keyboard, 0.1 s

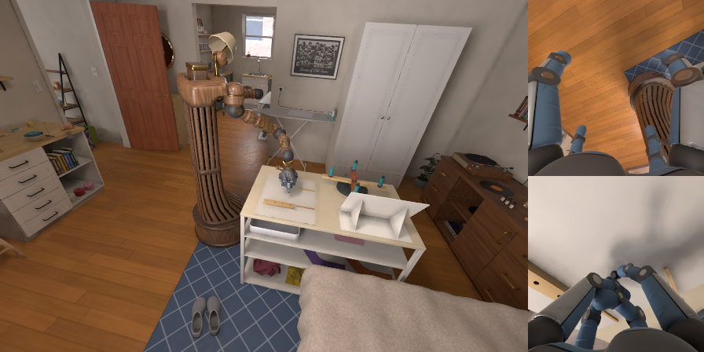R 236 938 1332, 13 99 -1, 99 -13 -2, 0, tips 0 20 146, 17 0 181, 0 -23 111, -16 -1 181. L -405 712 2455, 0 100 0, 99 0 14, 195, tips 0 110 179, 110 0 179, 0 -110 179, -110 0 179. Base. Camera 1790, 3 53 85, 100 -6 0

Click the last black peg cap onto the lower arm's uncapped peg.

R> d1 r1 j4
